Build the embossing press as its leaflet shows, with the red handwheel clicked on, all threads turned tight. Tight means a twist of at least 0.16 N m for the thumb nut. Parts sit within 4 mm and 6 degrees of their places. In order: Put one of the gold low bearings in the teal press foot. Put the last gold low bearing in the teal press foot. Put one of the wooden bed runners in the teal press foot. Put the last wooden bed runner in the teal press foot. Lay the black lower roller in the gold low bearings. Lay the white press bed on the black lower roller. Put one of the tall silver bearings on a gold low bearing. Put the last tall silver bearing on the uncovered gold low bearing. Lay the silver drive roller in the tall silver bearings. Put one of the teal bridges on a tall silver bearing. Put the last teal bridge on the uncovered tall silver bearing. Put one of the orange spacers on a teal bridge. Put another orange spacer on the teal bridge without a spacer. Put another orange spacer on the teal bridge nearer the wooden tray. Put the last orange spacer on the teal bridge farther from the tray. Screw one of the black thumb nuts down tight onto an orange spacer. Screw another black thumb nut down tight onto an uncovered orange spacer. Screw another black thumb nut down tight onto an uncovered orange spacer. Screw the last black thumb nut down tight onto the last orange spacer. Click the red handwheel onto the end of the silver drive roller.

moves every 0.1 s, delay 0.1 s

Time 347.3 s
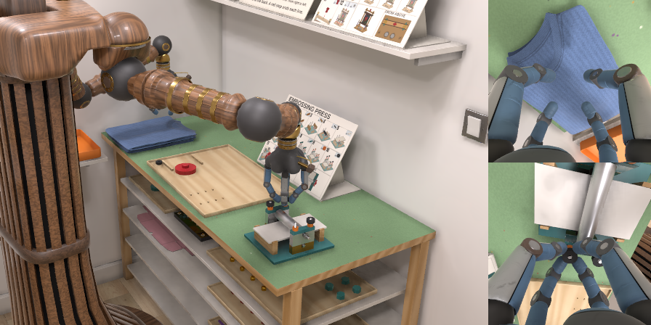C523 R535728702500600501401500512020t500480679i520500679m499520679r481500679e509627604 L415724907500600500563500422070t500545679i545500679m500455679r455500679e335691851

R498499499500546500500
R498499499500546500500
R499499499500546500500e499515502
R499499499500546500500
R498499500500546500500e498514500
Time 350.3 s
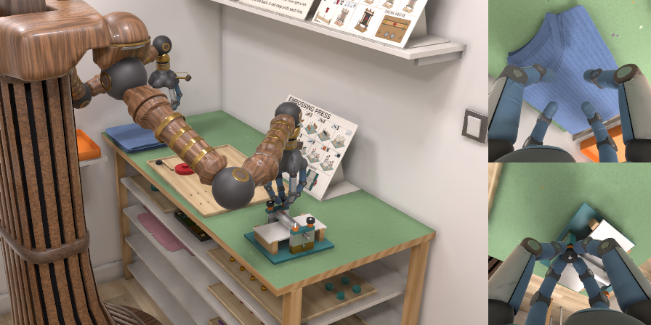C523 R535728702500600500536500407023t500479679i522500679m499522679r479500679e494673606 L415724907500600500563500422070t500545679i545500679m500455679r455500679e335691851

R500499500500458500500t500497500i502499500m501502500r497501500
R500499499500452500500t500496500i504500500m500504500r495502500e511476496
R499499499500452500500i502500500r496501500
R499499499500452500500m500501500e509477497
R499499499501452500500
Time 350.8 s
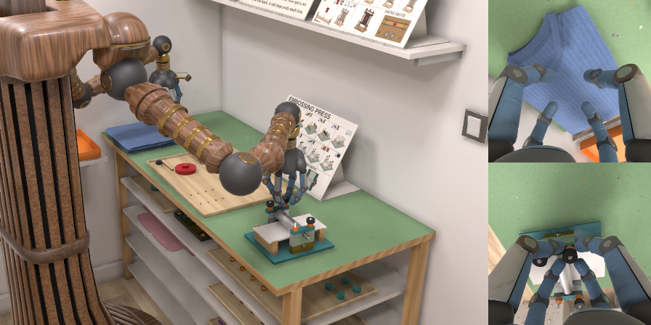C523 R535728702500600500593500464032t500475679i525500679m500526679r475501679e498662604 L415724907500600500563500422070t500545679i545500679m500455679r455500679e335691851

R499499499500452501500
R500499500500452500500r500499500e510478501
R499499500500452500500
R499499499500452500500
R499499499500452500500e507482502
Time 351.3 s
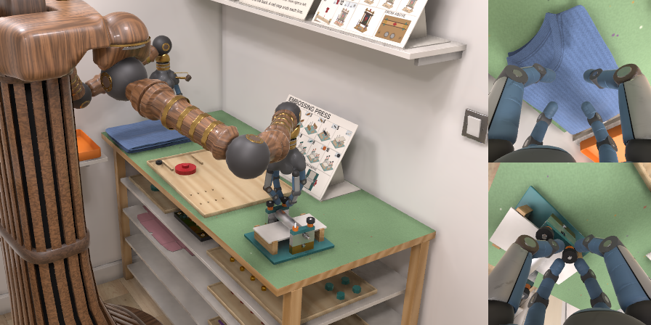C523 R535728702500600500584500555031t500474679i525500679m500525679r474500679e503650602 L415724907500600500563500422070t500545679i545500679m500455679r455500679e335691851

R499499499500452500500
R499499500500452500500
R499499500500453501500e507483503
R499499500500454500500
R499499499500454500500
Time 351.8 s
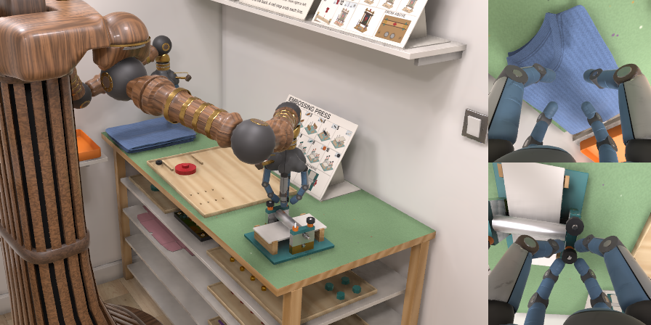C523 R535728701500600500506500600031t500474679i525500679m500525679r474500679e506640603 L415724907500600500563500422070t500545679i545500679m500455679r455500679e335691851

R499499499500454500500e506485505
R499499499501455500500
R499499499500454500500i502498501
R499500498500454500500i504498501e505485504
R500500499501454500500
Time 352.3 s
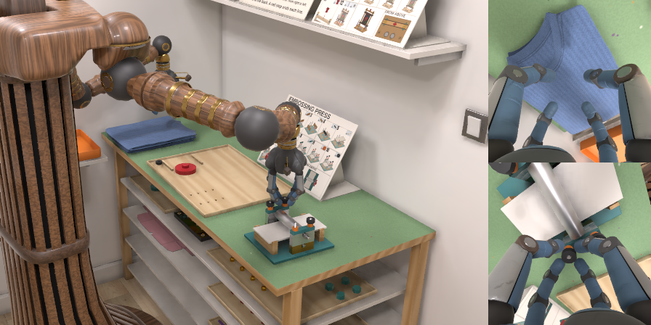C523 R535728702500600500426500567031t500474679i525500679m500525679r474500679e508632604 L415724907500600500563500422070t500545679i545500679m500455679r455500679e335691851

R499499500500454500500i501500500
R499499500500454499500
R499499500501454500500e504489505
R499499499500454500500
R499499499500455499500
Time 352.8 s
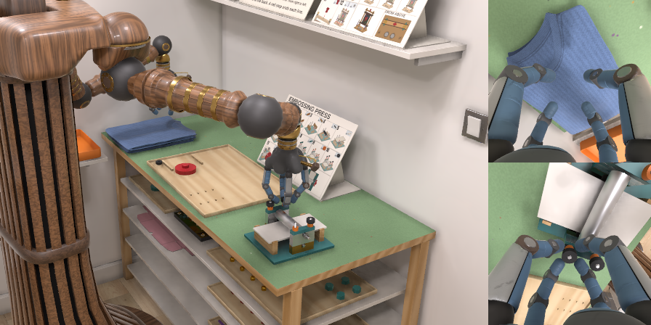C523 R535728701500600500401500483031t500474679i526500679m500525679r474500679e510625605 L415724907500600500563500422070t500545679i545500679m500455679r455500679e335691851

R499499499500455500500e504489505
R499499498500454500500m502503501
R499500499501454500500m503504502
R499500499500468500500m501502501e503493504
R500499499500488500500
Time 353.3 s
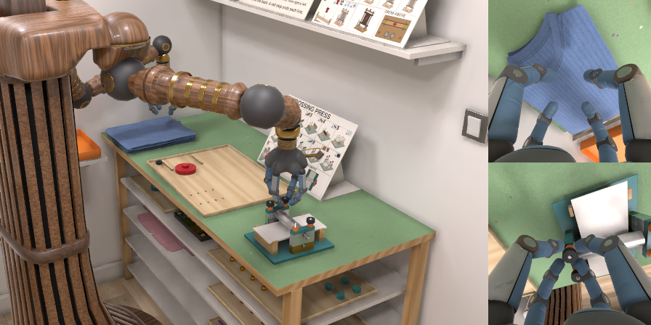C523 R534728701500600500448500414032t500474679i526500679m500526679r474500679e511619607 L415724907500600500563500422070t500545679i545500679m500455679r455500679e335691851

Rm499500500
R499499500
Rt500502500i499500500m500498500r502500500
R499499500500501499500t500506500i495500500m500494500r505500500
R499499500500503499500r505500500
R499499500500509500500t500506500i494500500m500493500r506500500
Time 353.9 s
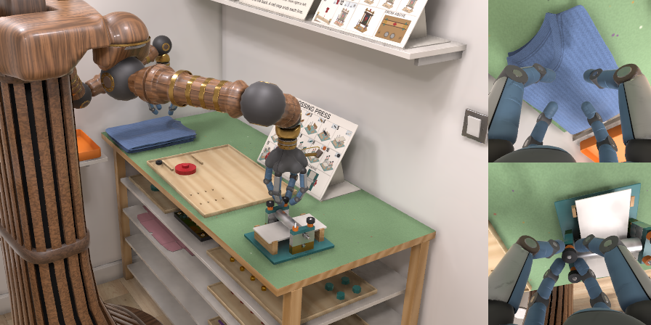C523 R535728702500600500452500412028t500477679i525500679m500524680r476500679e511618607 L415724907500600500563500422070t500545679i545500679m500455679r455500679e335691851

R499500499500515500500t500501499i494500499m500496499r506500499
R499500499500526500500t500503499i498500499r502500499
R499500499500538500500t500506497i493500496m500491495r507500496e500509500
R499500499500544500500t500510495i488501493m499487492r511500493
R499500499500546500500t500511494i486501492m500485491r514500492
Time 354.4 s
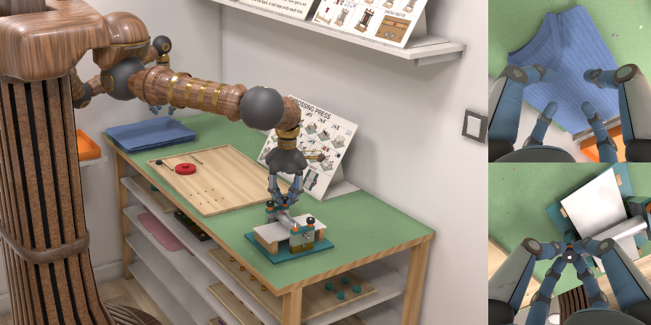C523 R535728702500600500420500439022t500479680i521499679m500521680r479500679e510621606 L415724907500600500563500422070t500545679i545500679m500455679r455500679e335691851

R499499499500546500500i487501493m500486492e499511499
R499499499500546500500i488500494
R499499500500546500500e500510501
R499499500500546500500
R499499500500546500500
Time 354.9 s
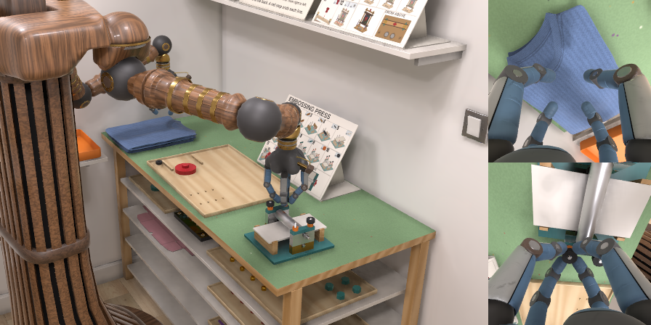C523 R535728702500600500403500524020t500480679i520500678m500520679r480500678e509627605 L415724907500600500563500422070t500545679i545500679m500455679r455500679e335691851

R499499499500546500500e499513501
R499499499500546500500
R498499500500546500500
R499499500500546500500e499514502
R499499499500546500500
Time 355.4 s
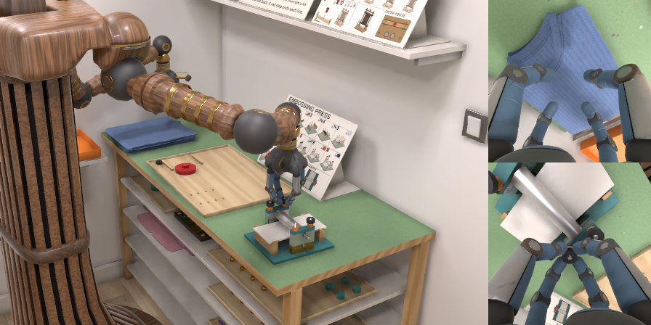C523 R535728702500600500459500591020t500480679i520500678m500520679r480500678e507635603 L415724907500600500563500422070t500545679i545500679m500455679r455500679e335691851

R499499499500547500500
R499499500500548500500e497516500
R499499500500548500500
R499499500500548500500e497517502
R499499500500548500500
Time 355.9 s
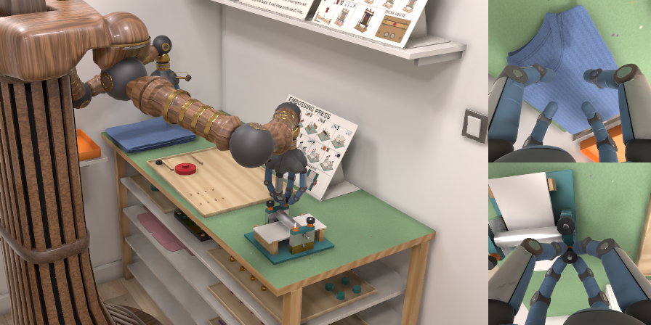C523 R535728701500600500548500588020t500480679i520500678m500520679r480500678e504644602 L415723907500600500563500422070t500545679i545500679m500455679r455500679e335691851

R499499500500548500500e496518502
R499499500500548500500i488499494
R499499500500548500500e495520502
R499499500500548500500
R499499500500548500500e494521503
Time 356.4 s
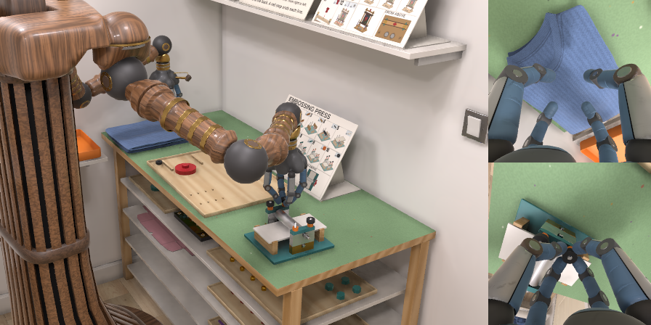C523 R535728701500600500599500513020t500480679i520500678m500520679r480500678e501654602 L415724907500600500563500422070t500545679i545500679m500455679r455500679e335691851

R499499500500548500500
R499499500500548500500e494521506
R499499500500548500500
R499499500500548499500e493522507
R499499500499548499500
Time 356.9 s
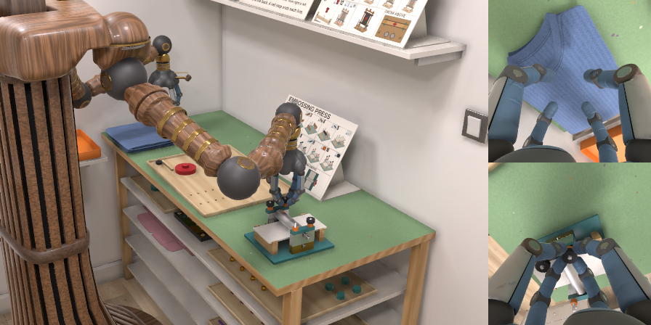C523 R535729702499600501569501428020t500480679i520500678m500520679r480500678e497667604 L415723907500600500563500422070t500545679i545500679m500455679r455500679e335691851

R499499499500537500500
R499499499500517500500
hold
hold
R499499500500498500500t500508496i491499495m501489495r510501495
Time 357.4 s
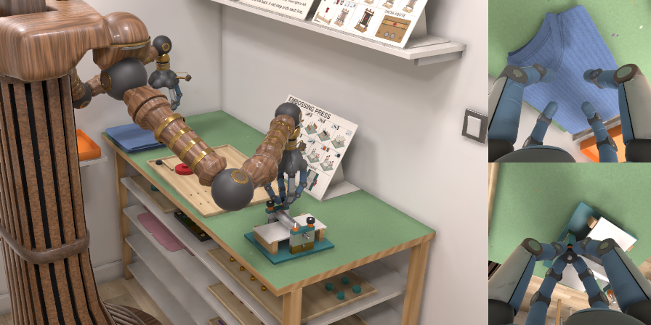C523 R535729702500600500523500403020t500480679i520500678m500520679r480500678e493675607 L415724907500600500563500422070t500545679i545500679m500455679r455500679e335691851

R499499500500495500500t500503499i497500499m500496499r503500499e504494500
R499499499500489500500t500499500i501500500m500501500r499500500
R499499499500482500500t500499500i501500500r499500500
R499499500500469500500t500498499i502500499m500502499r498500499e508484497
R499499500500457500500t500498500i502499500m500502500r497501500
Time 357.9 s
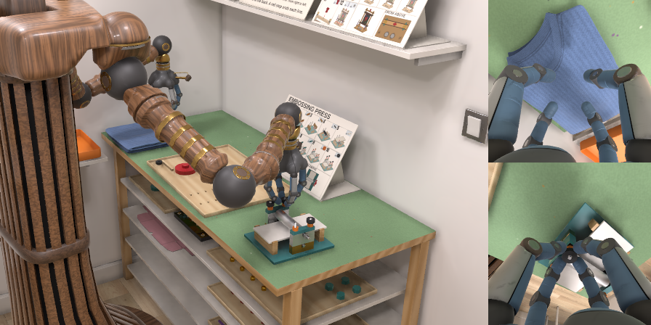C523 R535728702500600500540500408023t500479679i522500679m500522679r479499679e495672606 L415724907500600500563500422070t500545679i545500679m500455679r455500679e335691851

R500500499500452500500t500496500i504499500m501504499r495502500e510476494
R499499499501451500500r496501500
R499499499501451500500i501500500r498500500e509478497
R499499499500451500500t500499500
R499499500500452500500i500501500e509479500
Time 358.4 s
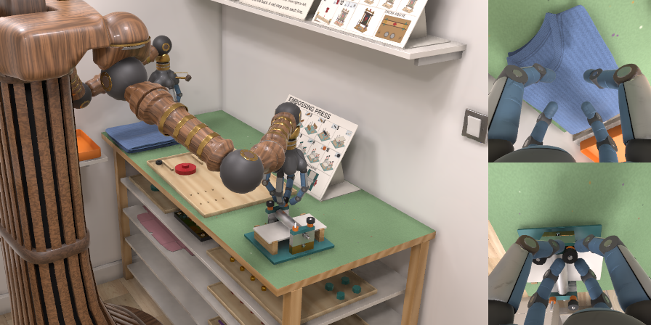C523 R535729701500600500597500474031t500475679i526500679m500526678r475500678e500659603 L415724907500600500563500422070t500545679i545500679m500455679r455500679e335691851

R499499500501452500500
R500499499500452500500
R500499499500453500500m500499500e508480501
R499499500500453500500
R499498500500453500500
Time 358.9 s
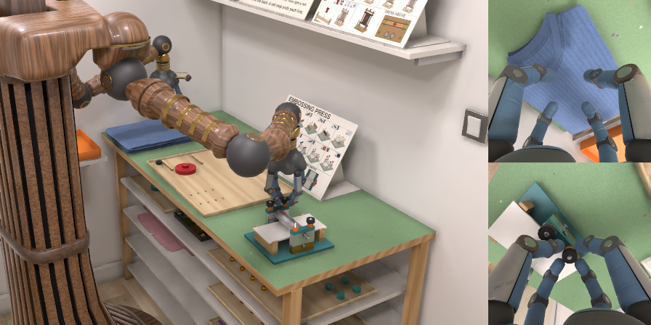C523 R535729702500600500578500563032t500475679i525500679m500526678r475499678e503647602 L415724907500600500563500422070t500545679i545500679m500455679r455500679e335691851

R499499499500454500500e507483504
R499499499500454500500
R499499500500453500500
R499499500500453500500e506485504
R499499499500454500500
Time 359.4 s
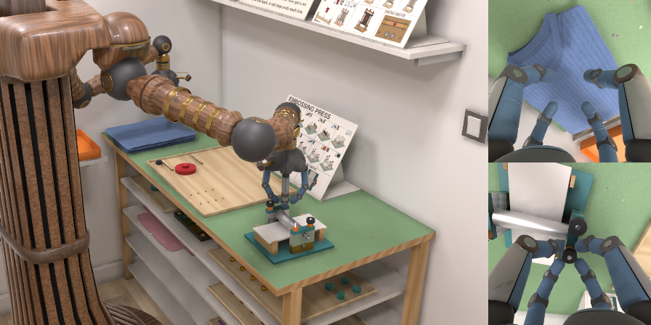C523 R535729702500600500498500600031t500475679i525500679m500525678r475499678e506638603 L415724907500600500563500422070t500545679i545500679m500455679r455500679e335691851

R499499499500454500500e505485503
R499500498500454500500i502497501
R499500498500454500500i504495502
R499500499501453500500i503498501e505486506
R499499500501453500500
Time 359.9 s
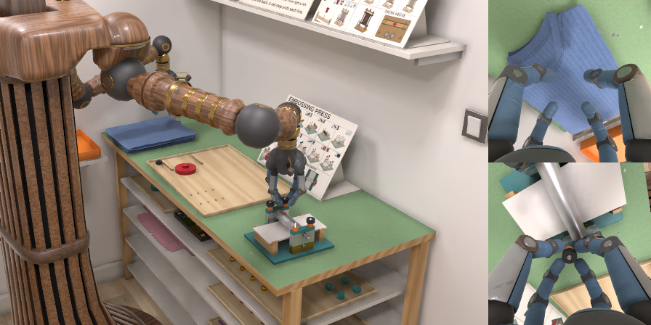C523 R535728701500600500420500560031t500475679i525500679m500525678r475499678e508630604 L415724907500600500563500422070t500545679i545500679m500455679r455500679e335691851

R499498500500454500500i500501500
R499499500500454500500
R499499499500458499500e504491506
R499499499500476499500
R499499499500493500500m501501501
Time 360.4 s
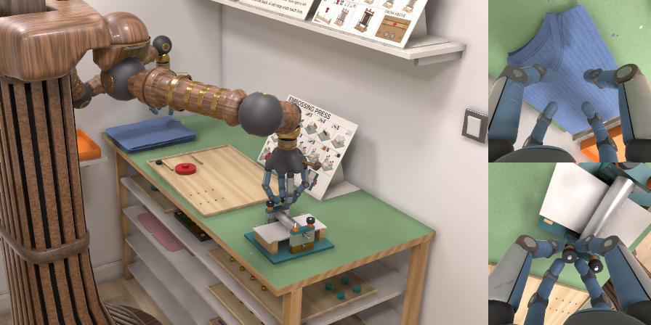C523 R535728702500600500403500476031t500475679i526500679m499525678r475499678e510623606 L415724907500600500563500422070t500545679i545500679m500455679r455500679e335691851

hold
Rm502502501
Rt500504500i497500500m501499501r502501501
R499500499500502500500t500505500i495500500m501496501r504501501
R499500499500505500500t500505500i495500500r505500500
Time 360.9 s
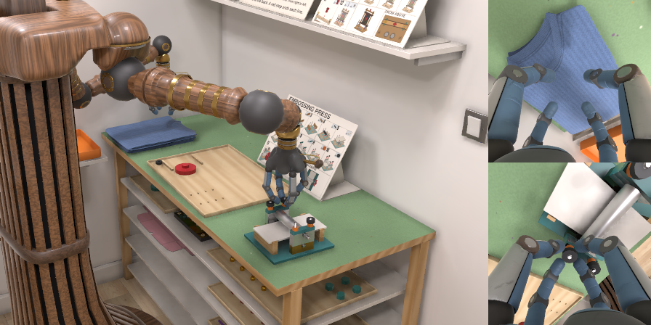C523 R535728702500600500404500471028t500476679i525500679m499524679r475500679e510623606 L415724907500600500563500422070t500545679i545500679m500455679r455500679e335691851

R500500500500511499500t500501500i495500500m501495500r506500500
R499499500500518499500i495500500m500494500r506500500
R499499499501531500500t500504498i496500498m500495497r504500498e499506499
R499500499501542500500t500509496i490500494m500489494r510500494
R499500499500546500500t500513493i484500490m500484490r515500490
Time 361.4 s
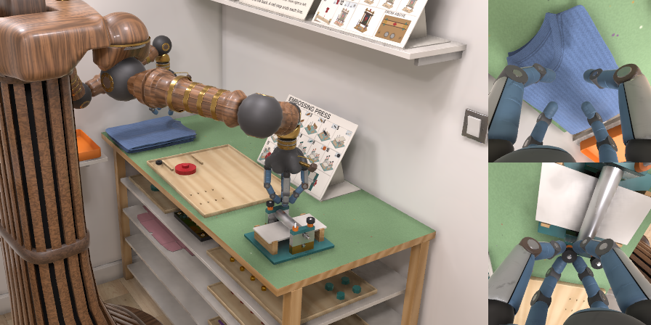C523 R535728702500600501401500511022t500478679i521500680m500520680r479500680e509625605 L415724907500600500563500422070t500545679i545500679m500455679r455500679e335691851

R499499499500547500500m500483490r516499490
R499499500500547500500e499512500
R499499500500546500500
R499499500500546500500
R499498499500547500500e498515501
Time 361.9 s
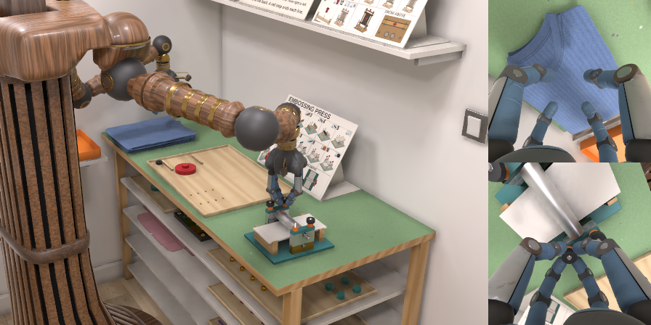C523 R535729702500600500447500585020t500480678i519500678m499519679r480500678e508632603 L415723907500600500563500422070t500545679i545500679m500455679r455500679e335691851

R499499499500547500500
R499499499500547500500e498514501
R499498499500547500500
R499498499500546500500
R499499500500546500500e497516501
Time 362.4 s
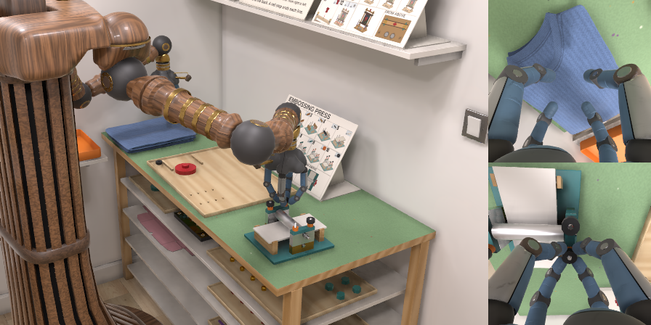C523 R535729702500600500535500594020t500480678i520500678m499520679r480500678e505641602 L415724907500600500563500422070t500545679i545500679m500455679r455500679e335691851

R499498500500547500500
R499498500500547500500
R499499500500547500500e496518502
R498498500500548500500i484505491m494483490r515494492
R498498499500548500500t500508497i489509495m491488494r510491495e495518503
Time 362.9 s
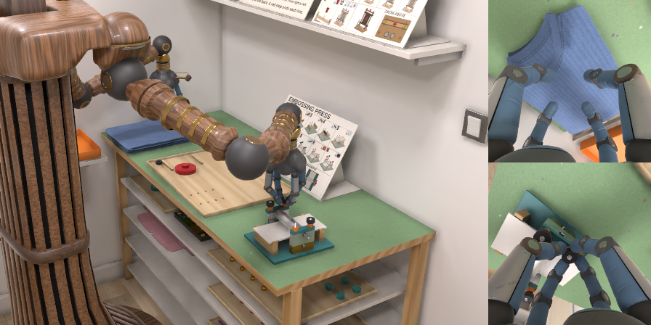C523 R535729702500600500595500530020t500480678i520494678m506519678r481506678e502651602 L415724907500600500563500422070t500545679i545500679m500455679r455500679e335691851

R499498499500549500500t500507497i490511495m489487494r511489495
R499498500500549500500t500509496i489512495m487486493r512488494e495521505
R499499500500549500500t500510495i487512493m487484492r513489493
R499499499499550500500t501511494i487512493m486484491r515486492e494522507
R498499499499550500500t501511494i487513493m484486492r516484491
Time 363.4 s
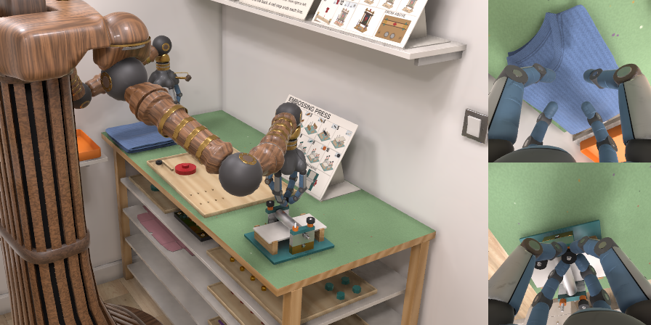C523 R535729702500600501581501441017t500480679i518499678m508517678r480508678e498662604 L415724907500600500563500422070t500545679i545500679m500455679r455500679e335691851

R497499499500550500500t501511494i489507494m483488493e493523508
R497499498500544500500t501512494
R496499499500524500500
R497499501500507500500t501513493i490502494m485489493
hold
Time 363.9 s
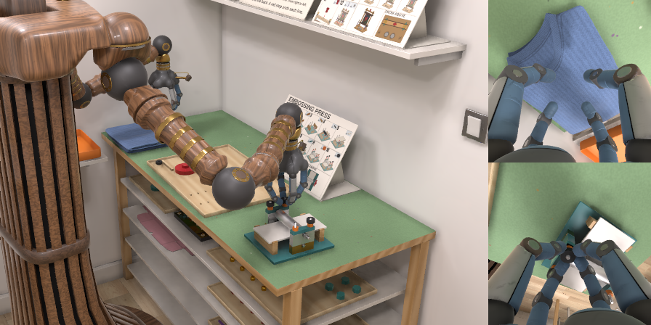C523 R535728701500600501525501403018t500479680i518503678m506516677r480506678e494673606 L415723907500600500563500422070t500545679i545500679m500455679r455500679e335691851

hold
R496498501t501509496i493502497m494493497r511494495
R496497501t500502499i498500499m498498499r502498499
R497496501t500499500i501500500m499500500r499499500
R497494501t500498500m499501500r498499500
R497486501t500498500i501500500m498501500r498498500
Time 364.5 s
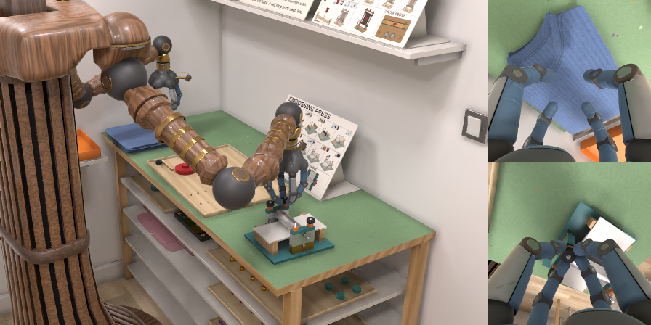C523 R535728701500600501524501403021t500477680i520503678m508518678r479508679e494673606 L415724907500600500563500422070t500545679i545500679m500455679r455500679e335691851

R495478503500499500500t500497500i501500499m498501499r498499500e511485502
R485477514499494500500t500494500i506499500m497507500r494498500e521470504
R473481528500488500500i507498500m496509500r494496500e525473513
R465489537500484500500t500497499i506498501m495508501r495495500e523489524
R461497541500481500500t500500499e522500532
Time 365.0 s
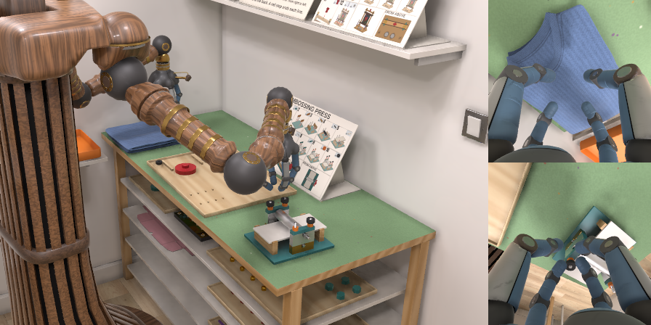C523 R529718708500600500533500405032t500472680i524502678m505524678r474505678e501664608 L415723907500600500563500422070t500545679i545500679m500455679r455500679e335691851

R460500543500481500500i502499501m498502501e522502537
R459501542500481501500m499501501r500499501e521503541
R459502542501481501500e519504544
R459503542501482500500m499500500r500499500e518503547
R460503542501482500500
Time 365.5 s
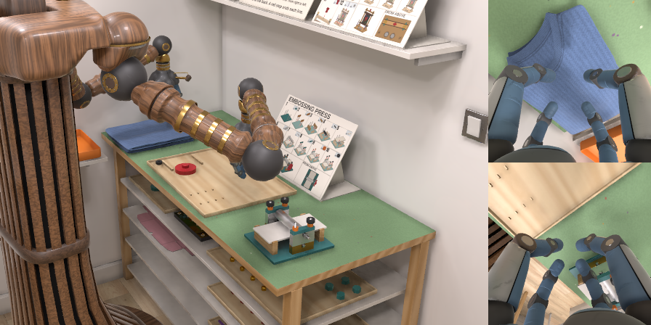C523 R504719734500600500567500426037t500472679i528500679m501528679r472501679e513664629 L415724907500600500563500422070t500545679i545500679m500455679r455500679e335691851

R460504542501481501500
R460506542500481501500e511503555
R460506541501482500500e508501557
R460506541501482500500e505502556
R460507541501482501500e501503557
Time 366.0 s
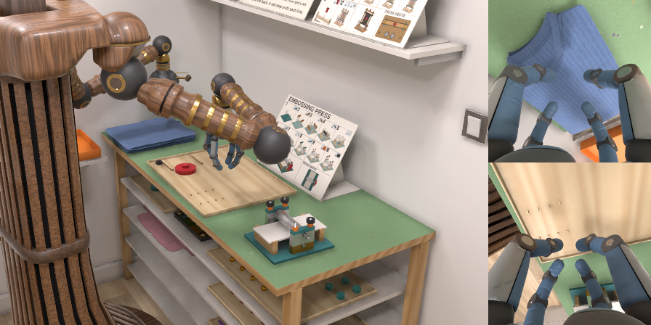C523 R482722758500600500589499454037t500472679i528500679m500528679r472500679e520665659 L415724907500600500563500422070t500545679i545500679m500455679r455500679e335691851

R460508541501482501500e497502557
R461508541501482500500e493501558
R461508541501481500500e490500557
R461508541501481500500e487500555
R461508540501482500500e484499554
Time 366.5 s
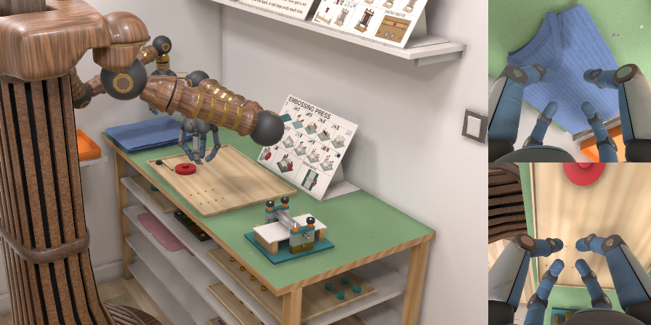C523 R460727782500600499599500489037t500472679i528500679m500528679r472500679e518666693 L415724907500600500563500422070t500545679i545500679m500455679r455500679e335691851

R461507541502482501500e481498552
R461507541502482501500e479497550
R462508541501482500500e475496550
R462508541501482500500e472495549
R462507541502482500500e470495546
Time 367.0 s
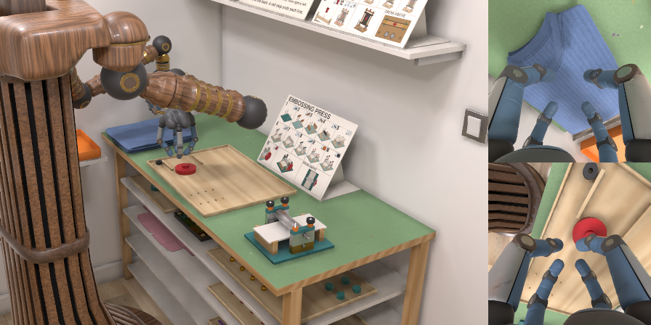C523 R439731803500600499598500521037t500472679i528500679m500528679r472500679e506664724 L415724907500600500563500422070t500545679i545500679m500455679r455500679e335691851

R463509540502482501500e469496542
R467511535502484501500
R479514523502490500500e476510519
R491517510502495500500
R499512502
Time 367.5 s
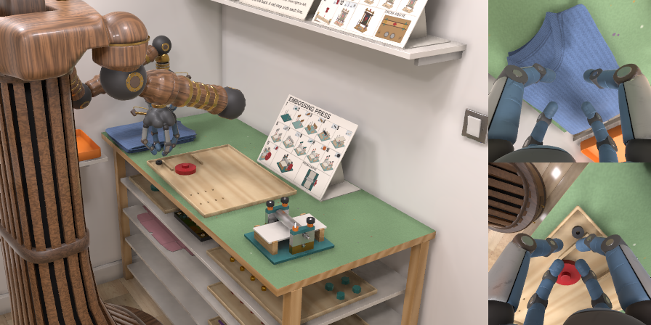C523 R421738823500600499587500549037t500472679i528500679m500528679r472500679e489663745 L415724907500600500563500422070t500545679i545500679m500455679r455500679e335691851

hold
hold
hold
hold
hold
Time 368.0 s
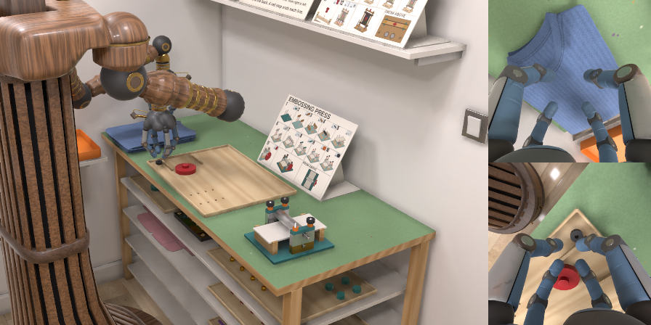C523 R420741824500600500586500550037t500472679i528500679m500528679r472500679e488665745 L415724907500600500563500422070t500545679i545500679m500455679r455500679e335691851

hold
R501499497
hold
hold
hold
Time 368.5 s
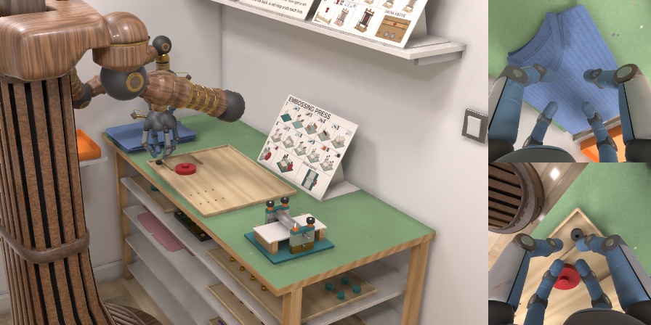C523 R421741824500600501586500550037t500472679i528500679m500528679r472500679e488665744 L415724907500600500563500422070t500545679i545500679m500455679r455500679e335691851

R496504505
R494509511
R494516510
R496522506500500500500
R498521502
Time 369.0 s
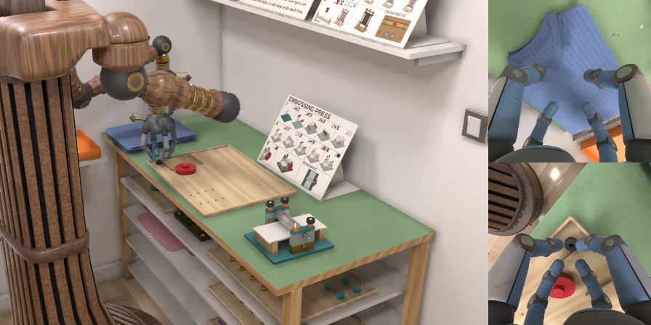C523 R418747828500600500586500550037t500472679i528500679m500528679r472500679e484667747 L415724907500600500563500422070t500545679i545500679m500455679r455500679e335691851

R499515500e495504501
R500508499
Ri504500502
R499503498i505501502
Ri506501503
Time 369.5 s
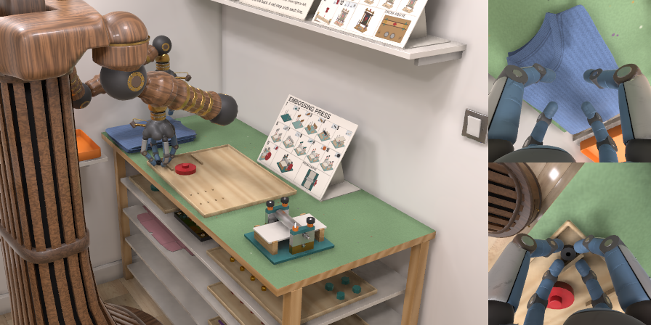C523 R418752829500600500586500550036t500472678i524500677m500528679r472500678e482669747 L415724907500600500563500422070t500545679i545500679m500455679r455500679e335691851

Rt500502500i502501502r502500500
Rt500504500i499500502m500501500r504500500
hold
Rt500504500i497500501r504500500
Rt500504500i496500500r504500500
